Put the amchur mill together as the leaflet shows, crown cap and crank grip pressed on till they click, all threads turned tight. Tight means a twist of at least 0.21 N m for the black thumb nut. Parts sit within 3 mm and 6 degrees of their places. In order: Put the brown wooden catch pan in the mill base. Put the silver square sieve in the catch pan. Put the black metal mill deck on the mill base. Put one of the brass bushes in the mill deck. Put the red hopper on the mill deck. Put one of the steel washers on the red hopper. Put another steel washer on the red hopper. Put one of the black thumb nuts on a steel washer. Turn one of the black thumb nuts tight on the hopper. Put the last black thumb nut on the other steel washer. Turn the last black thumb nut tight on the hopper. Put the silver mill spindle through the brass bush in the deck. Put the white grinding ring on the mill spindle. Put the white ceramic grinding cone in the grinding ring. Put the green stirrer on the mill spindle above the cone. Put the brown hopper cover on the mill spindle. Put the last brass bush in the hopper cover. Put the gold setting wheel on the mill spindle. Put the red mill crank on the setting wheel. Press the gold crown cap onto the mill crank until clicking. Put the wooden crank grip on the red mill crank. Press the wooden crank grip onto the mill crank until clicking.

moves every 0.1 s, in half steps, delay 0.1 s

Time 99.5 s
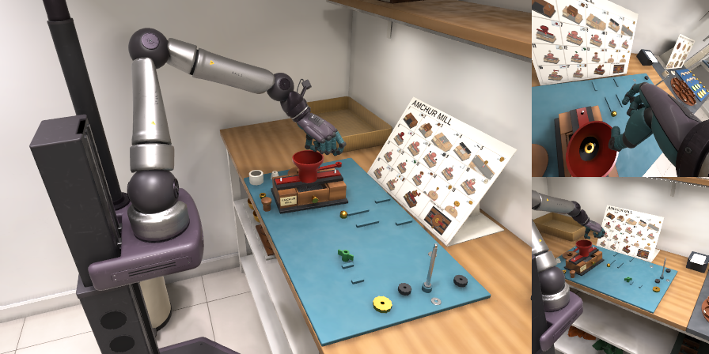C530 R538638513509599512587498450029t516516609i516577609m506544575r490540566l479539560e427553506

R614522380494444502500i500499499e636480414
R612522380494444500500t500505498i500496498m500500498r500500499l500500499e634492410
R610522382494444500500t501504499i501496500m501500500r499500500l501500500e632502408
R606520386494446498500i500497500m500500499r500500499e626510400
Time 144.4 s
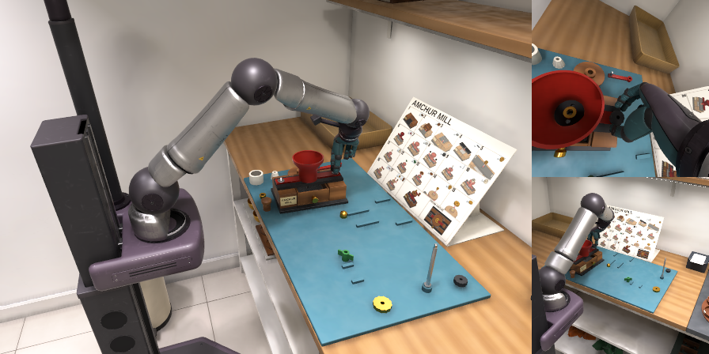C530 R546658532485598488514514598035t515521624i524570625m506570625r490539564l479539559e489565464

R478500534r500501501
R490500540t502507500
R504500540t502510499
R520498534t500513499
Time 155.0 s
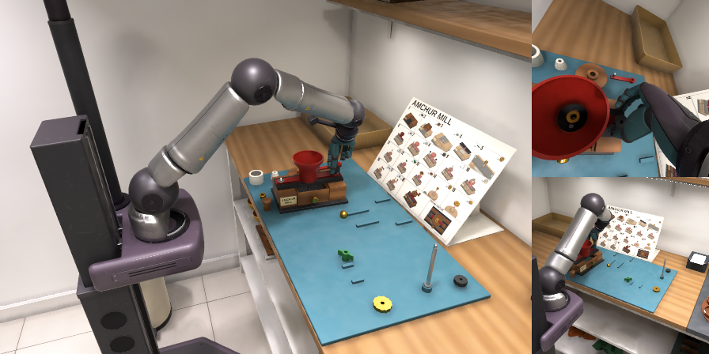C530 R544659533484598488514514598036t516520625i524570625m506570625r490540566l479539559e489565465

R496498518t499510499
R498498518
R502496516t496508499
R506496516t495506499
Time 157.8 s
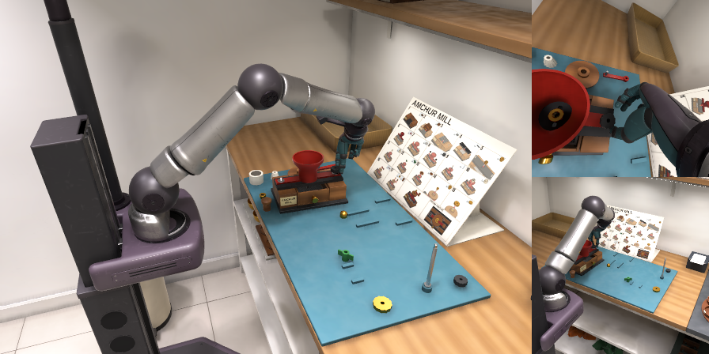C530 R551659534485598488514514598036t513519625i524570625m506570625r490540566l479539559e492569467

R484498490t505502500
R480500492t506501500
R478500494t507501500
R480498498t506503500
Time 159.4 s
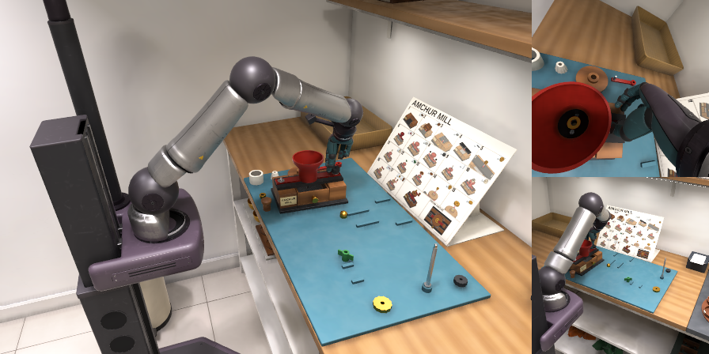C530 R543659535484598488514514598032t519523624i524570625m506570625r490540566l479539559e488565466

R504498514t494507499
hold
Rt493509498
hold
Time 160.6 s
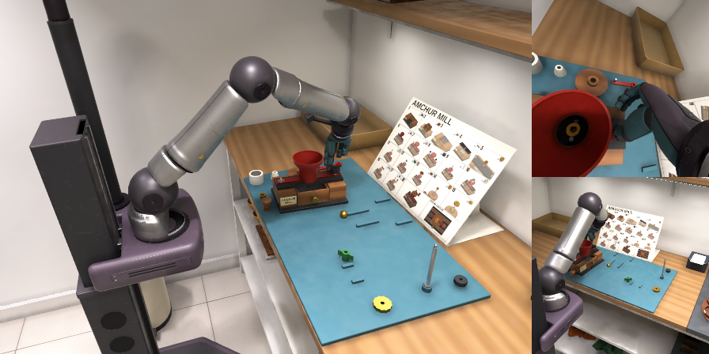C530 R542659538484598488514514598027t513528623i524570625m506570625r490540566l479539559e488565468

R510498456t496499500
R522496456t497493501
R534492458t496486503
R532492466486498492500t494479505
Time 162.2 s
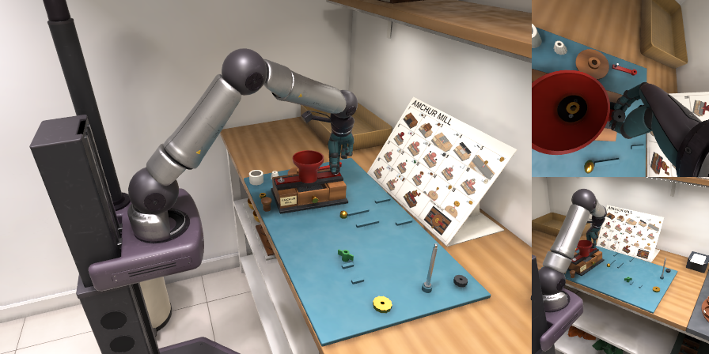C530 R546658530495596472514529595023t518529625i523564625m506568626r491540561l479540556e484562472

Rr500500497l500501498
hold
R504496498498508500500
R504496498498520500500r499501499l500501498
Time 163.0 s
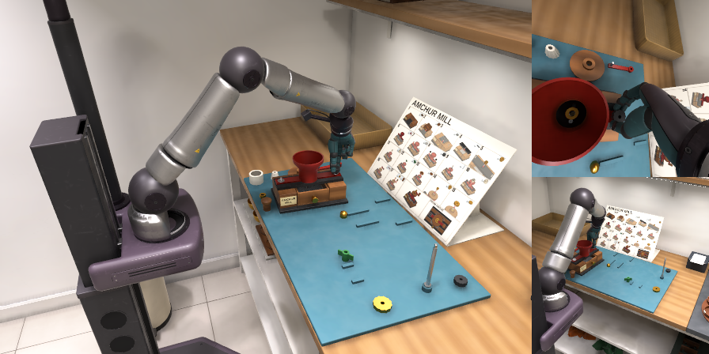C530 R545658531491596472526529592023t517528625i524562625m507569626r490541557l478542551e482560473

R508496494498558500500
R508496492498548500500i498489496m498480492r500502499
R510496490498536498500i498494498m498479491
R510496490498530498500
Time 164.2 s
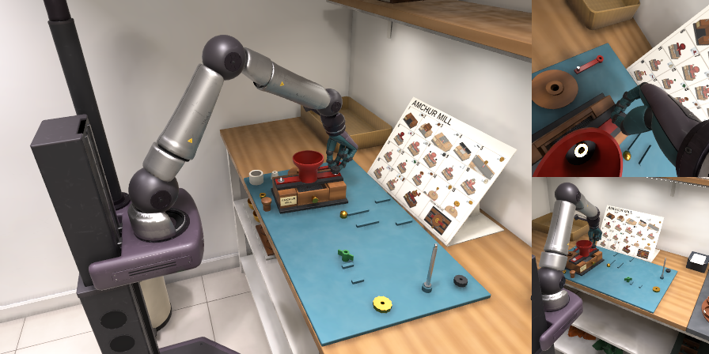C530 R545658533475596485580529553004t524543621i522555622m508569626r490543556l478542551e472556484

R508498478498536500500
R506496480498528500500
R506496480498526500500
R506496480498526500500
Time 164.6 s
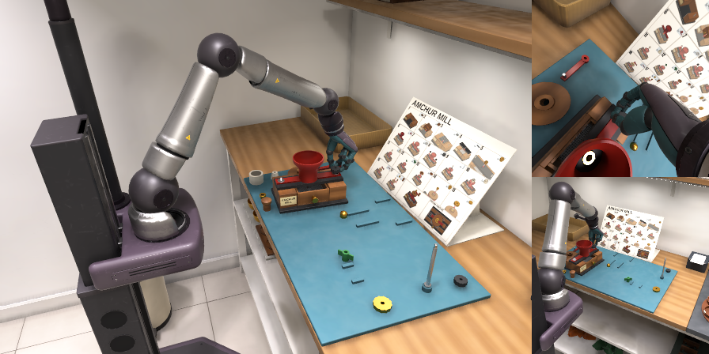C530 R546658532473596491589529535004t524543621i522554622m506568626r490543556l478542551e469556488

R504498482498534500500
R504498482498548500500
R502498482498560502500
R502498480498566502500t495518491i500494498m500482493
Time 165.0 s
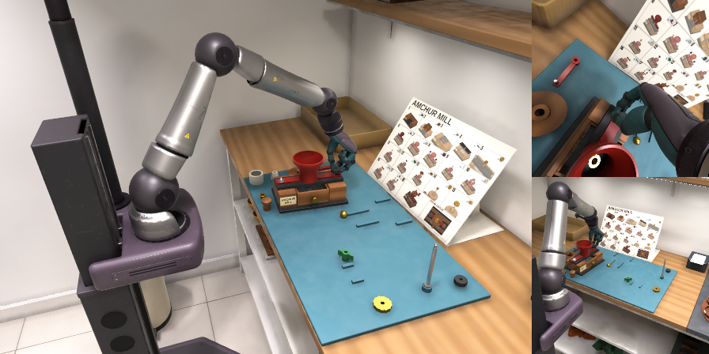C530 R546658532472596496594528520003t524544621i522554622m506568625r490543556l478542551e466556491

R500498480498568502500t495517492
R496498480496570502500t495514494
R494498482496570502500t494513494m498484494
R494500482496570502500t494511495i499493498m498485495
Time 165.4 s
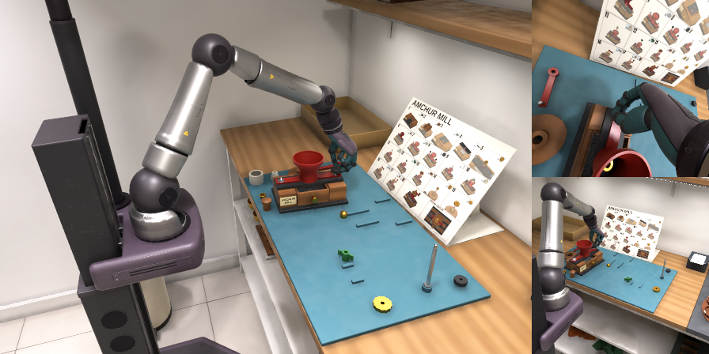C530 R547658532471596506595529486000t525547620i523557623m508566625r490543556l478542551e463558497

R492500484498556502500t493506498i499495499m498486496
Rt493503499i499496499m498488496
Rt492501500i499497499m498489496
R490502486t492497501i499500500m498491497
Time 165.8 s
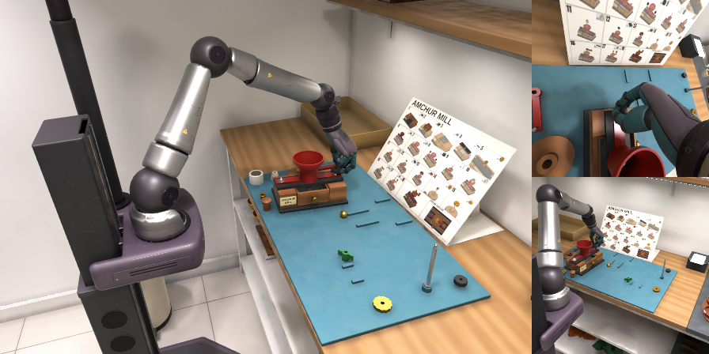C530 R548658531475596514586529458000t524547620i523556624m508567626r490543556l478542551e461560503

R490502486498504502500t492495502i500502501m498492498
Rt491494502i500503501m499493498
R498498498500500500500t491494502r500500501l500500501
R498498498m499493498r500499502l500499502
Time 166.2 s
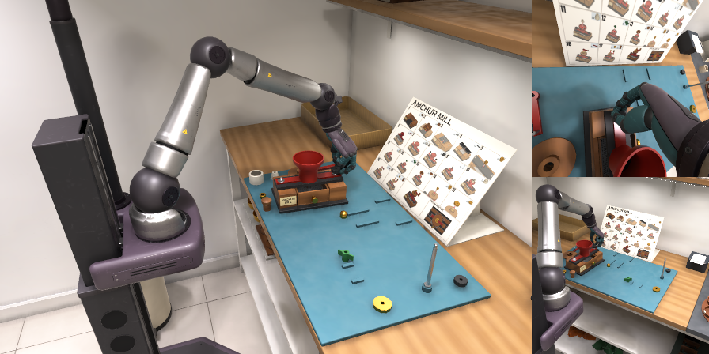C530 R548657531475596515585529456002t525545621i523558625m507567626r490543556l478542551e461560503

hold
Rr500499502
hold
R498498498500500500500
hold
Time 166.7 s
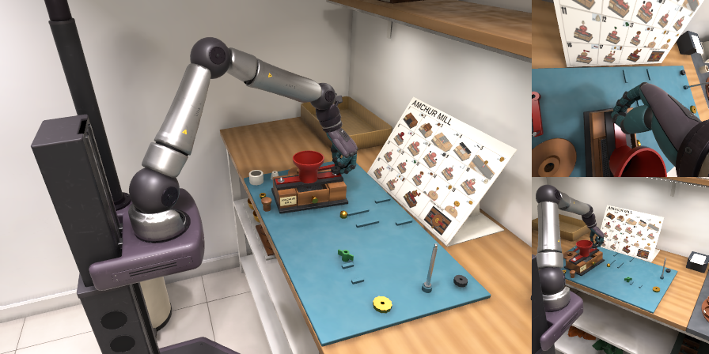C530 R548657532475596515585529456004t522543622i523559625m506566626r490542559l478541553e461561503

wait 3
Rt494496501l501500501
Rt494492501i501503500m500498498r500500502
Rt494486502i501508500m500502499r500500504l501498503
Rt494483502i501511500m500504499r500499503l501498504
Rt494485502i500508501m500504500
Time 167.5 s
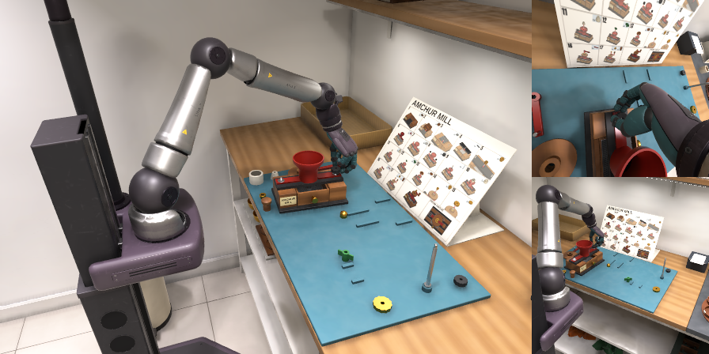C530 R548657532475596515585529456017t519534623i524564625m506567625r490541561l479539555e461561503

Rt496490501m500503500r500500502l500500502
Rt499497500r500500502l500500502
hold
R498498496498494500500r500500502
R494500494498464502500m500499500
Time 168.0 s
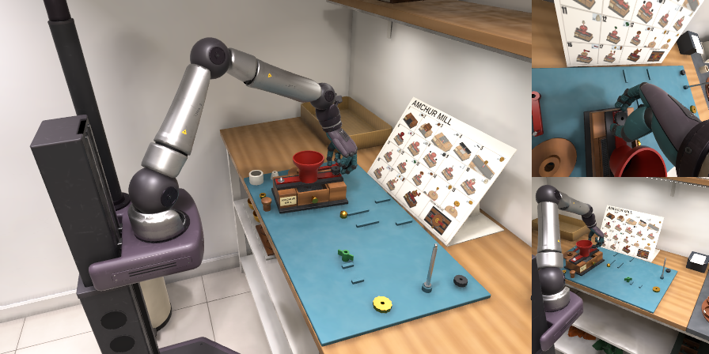C530 R548657532475596515585529456033t515523624i524570626m506571625r490541564l479539559e461561503

R488502490498430500500r500499501
R490502492500402498500
R492500496502390496500
R494498500506384494500m500501500
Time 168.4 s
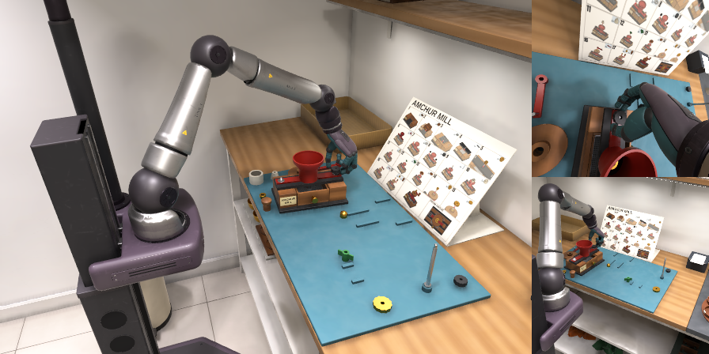C530 R547658530472596506594529482032t515523624i524570626m506570625r490540566l479539559e463558498

R496498502508384494500
R496498500512384494500
R498496500514384494500
R498496498518384496500
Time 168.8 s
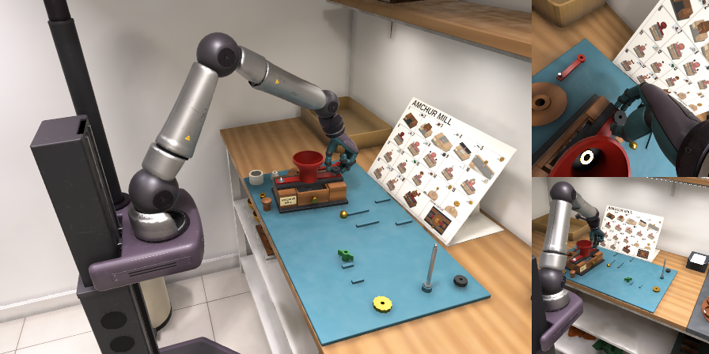C530 R546658530475596491587527541032t515523624i524570626m506571625r490540566l479539559e470555484

R498496498520384500500
R500496498524386504500
R500496496524394506500
R500496496518424506500t500501500
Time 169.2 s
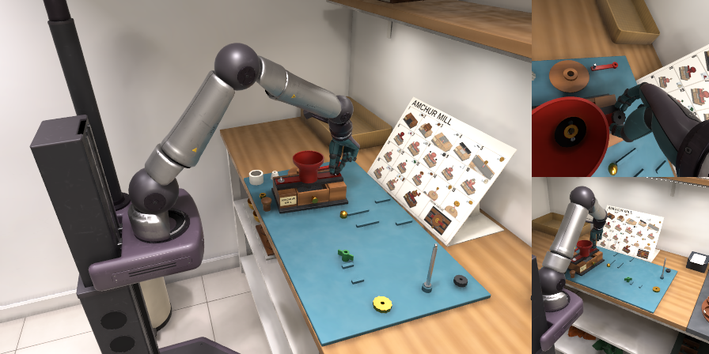C530 R546658530483597486546521587033t515522624i524570626m506571625r490540566l479539559e482559468

R500496496512456504500
hold
hold
hold
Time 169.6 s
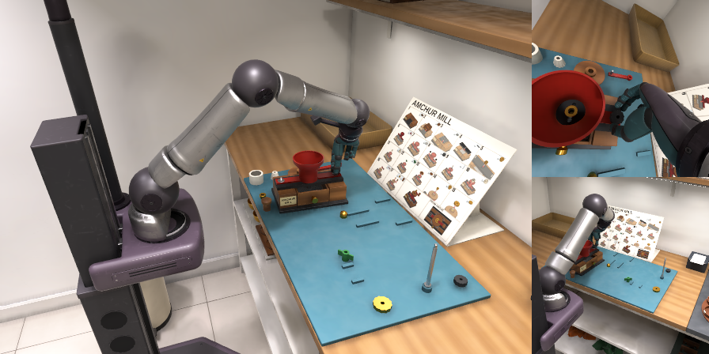C530 R547658530485598488514514598033t515523624i524570626m506571625r490540566l479539559e489565462

hold
R498500500
R496500504
R494502508t500501500
R492504510
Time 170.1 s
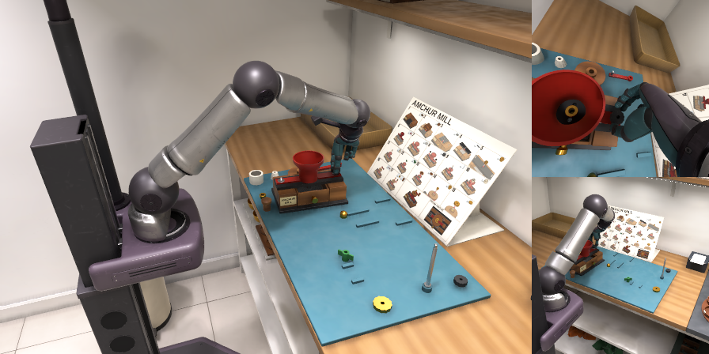C530 R546658530484598489514514598033t515522624i524570626m506571625r490540566l479539559e490566462

R492506512
R490506514
R490504514t501505499
R488502514t501507499
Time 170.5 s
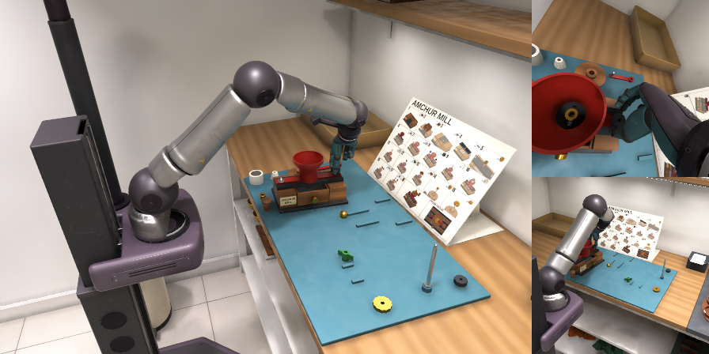C530 R546659532484598489514514598037t514518625i524570626m506571625r490540566l479539559e490566462

R486500514t502509499
R486500516500500500500t502511499
R486498520t503513499
R488498522t504515498
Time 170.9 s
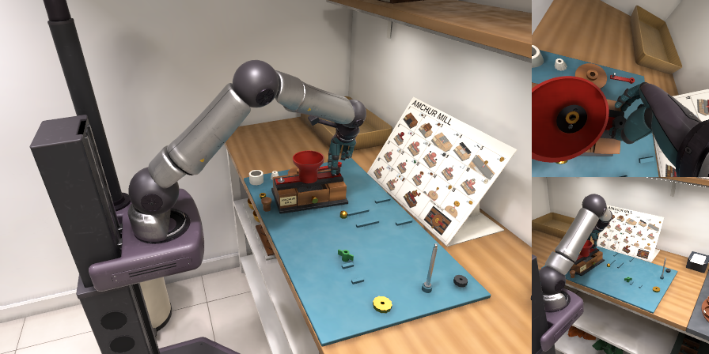C530 R544659533484598488514514598040t512515625i524570626m506571625r490540566l479539559e490566463

R490498524t505518498
R492498526t507521497
R498498500500500500500t507524497
Rt508527496
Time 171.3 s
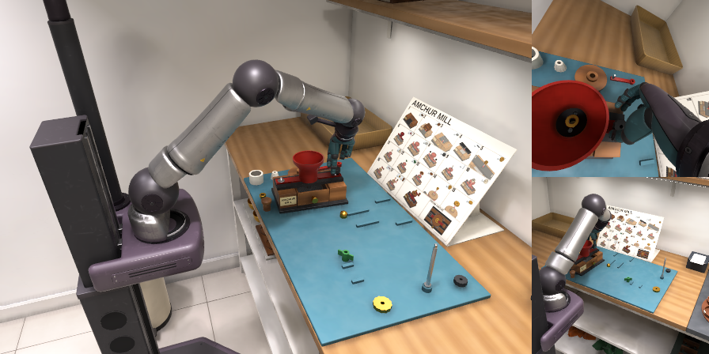C530 R544659534484598488514514598044t511511625i524570626m506571625r490540566l479539559e490566464

Rt508529495
Rt507528495
Rt506527494
Rt505527494
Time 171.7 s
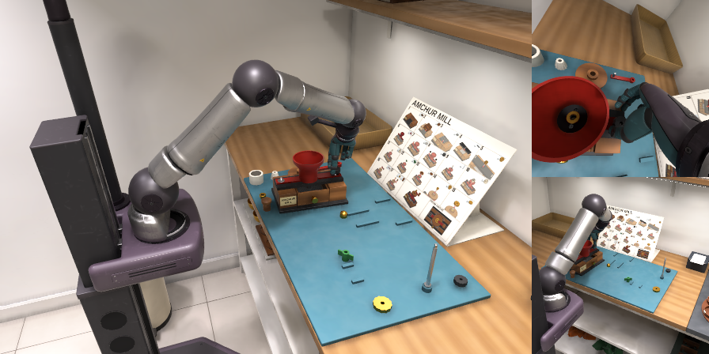C530 R544659533484598488514515598037t515518625i524570626m506571625r490540566l479539559e489566464

R494498510t505527493
R490498498t505528493
R488498484
R488498484t505527493
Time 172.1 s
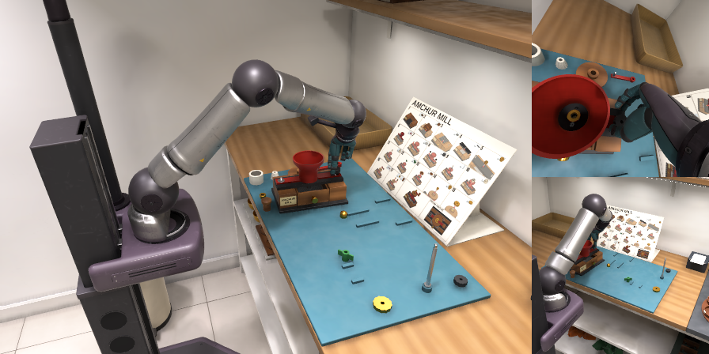C530 R544659532484598487514515598033t516523625i524570626m506571625r490540566l479539559e489565463

hold
R498496492t498508497
Rt496500499
Rt494495501
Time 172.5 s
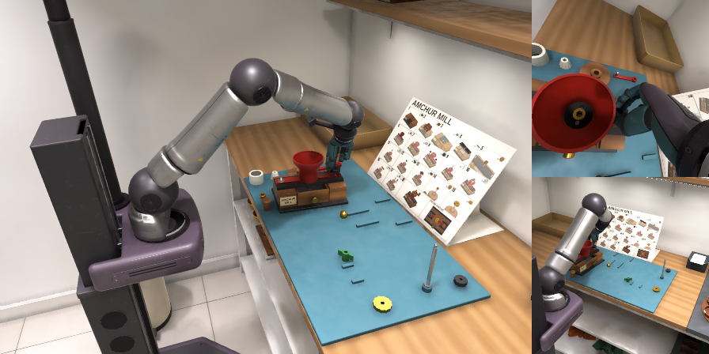C530 R543659531484598488513514598011t522544619i524570626m506571625r490540566l479539559e488564462

Rt493491503
R504496496t493488504
R516492494t492487503
R528488492498500498500t493488502
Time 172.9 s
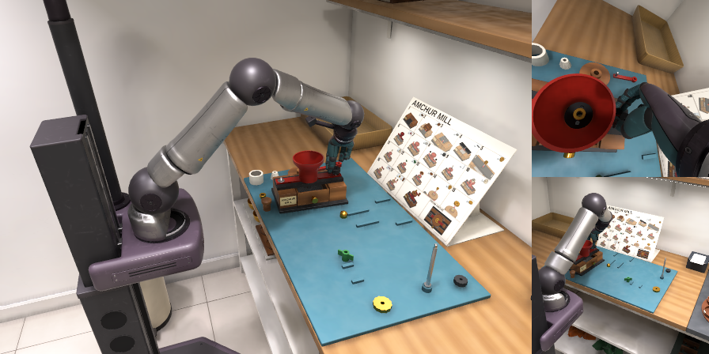C530 R543659530484598488514514598022t517534622i524570626m506571625r490540566l479539559e488564462

R526488496484498488500t494490501
R516490502466496476500t497497501i500494500m500496500
R502494506466496476500t502500500m500490500
Rt503501500i500493499m500495500
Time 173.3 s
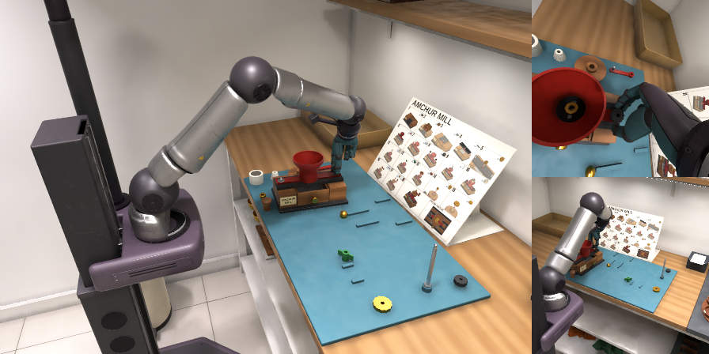C530 R547658530491597478514523596030t512523624i524567626m506568625r490540566l479539559e488564465

R498496500488498492500i500494499m500495500
Rt502507499i500496499m500498499
Rt502517496i499493498m500494497r500501498l500501498
R498498496t502524493i498489496m499490495r500500497l501500497
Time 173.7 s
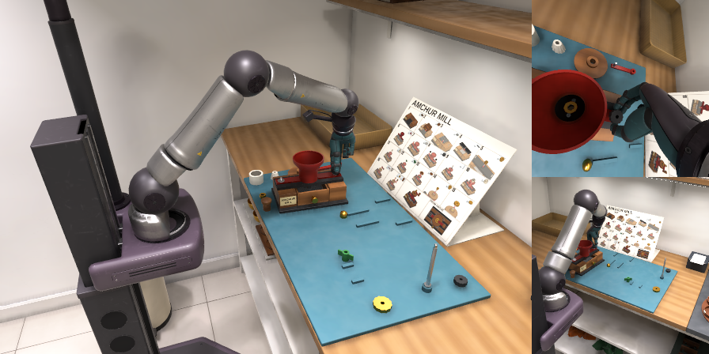C530 R547658530496596471514529595025t514524624i524564626m506564625r490540566l479539559e485562470

Rl501500497
Ri498488496r500500497l501500497
Rt501521494r500500497
Rl500500498
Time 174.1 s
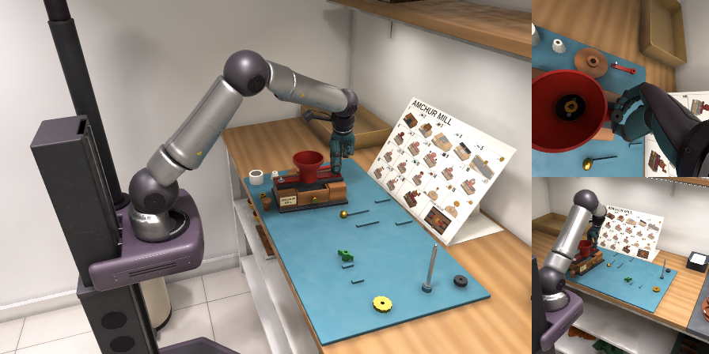C530 R547658530496595471514530594022t514526624i524563625m506563625r491540562l480539555e485562470

Rr499500497l500500498
hold
R500500498502502500500
R500500498502512500500t501521494r500501498l500501499
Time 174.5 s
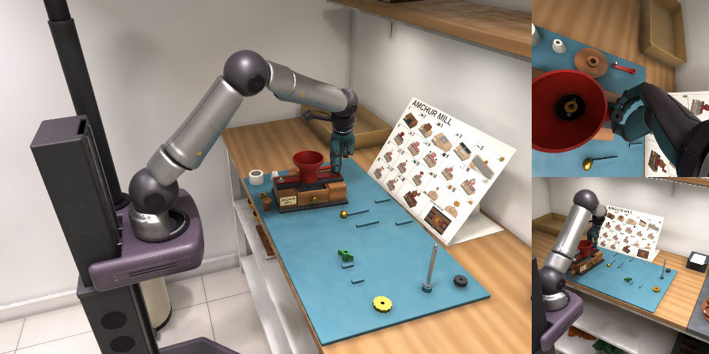C530 R547658530496595470514530594022t514526624i525563625m506563625r490540559l479539553e485562470

R500498498502524500500
R500498498500536500500t501524493i497487496m500489496l500501499
R502498498500546500500t502527491i497485495m500488495r500501499l500501499
R502500496500556500500i497486495
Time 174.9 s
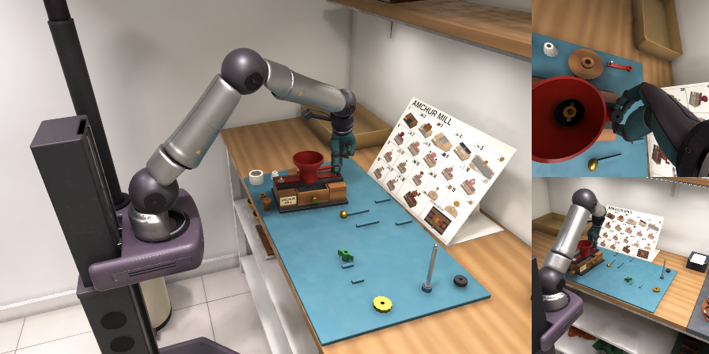C530 R547658530492596472526530592021t512527624i524563625m506563625r490541557l479540552e483561471

R502500496500562498500t505529490i497485494m500487494r500501499l500501499
R504500494502566498500t507528490r500501499
R504500494502568498500t509528490m500486494
R502502492502568500500t508523492i497485495m499485494r499501500
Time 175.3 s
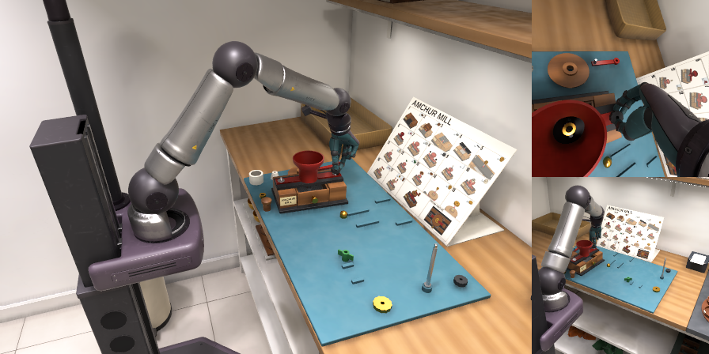C530 R547657530485596475551529581013t509534622i524561625m506562625r490542556l478541551e479558475

R502502492500568500500t509524491i497485495
R500502492500568500500
R500502490500568500500t513523491m499485493
R498502490500568500500t514521493i498488496m499486494r500501499
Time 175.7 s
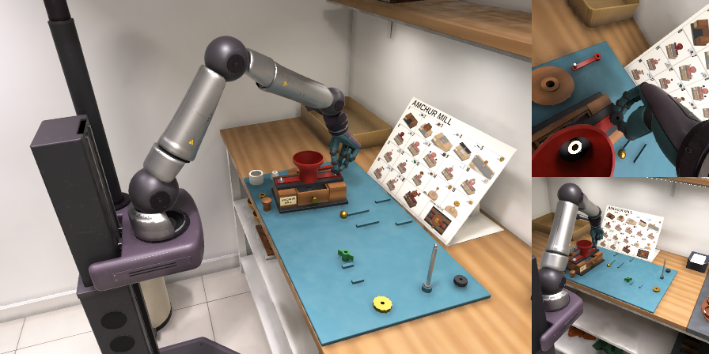C530 R547657531476596483579529554010t505535621i524558624m506561625r489543556l478542551e474556481

R498502490500566500500t514519494i498490497m499487495
R496502492500556500500t515517495i498491497m499488495
R496504492500544500500t515513497i498492498m499490496
R496504494500532500500t515510498i498494498m499492496
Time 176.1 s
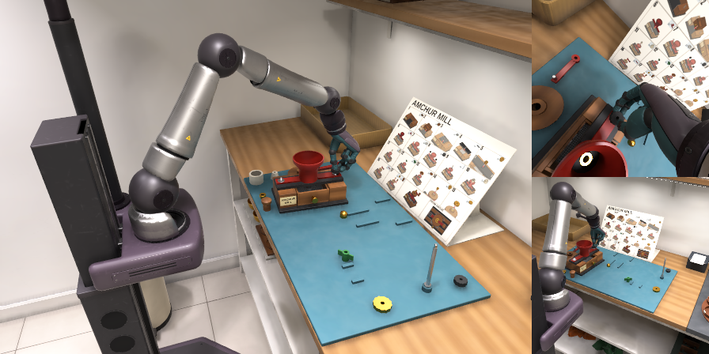C530 R547657530472596492592529526010t505535622i524558625m506561625r490543556l478542551e469556487

R494504494500528500500t515507499i498495498m500493497
R494504496500524500500t515504500i498497499m500494498
R494504496500524500500t514504500
R494504498500524500500t515507499i498495498m499493497
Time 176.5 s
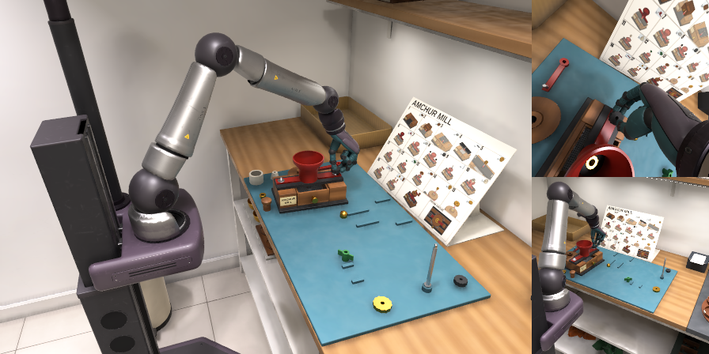C530 R548657530472596497595528512012t506534622i524559625m506561625r490543556l478542551e467556490

R492504498500524502500t515509498i498493497m499492496
R492506500500524502500t515511497i498492497
R492504500500524502500t510512497i498491497m500491496
R492504500500524500500t510516495i498489496m500490495
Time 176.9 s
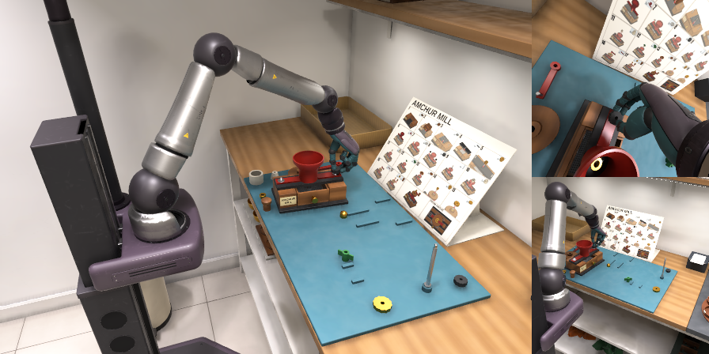C530 R548657529472596500596528500012t506534622i524560625m506561625r490543556l478542551e466556492

R492504500500524500500t511517495m500489495
R492504500500524502500
R492504500500522502500
R492504500500522502500t512514496m499489496
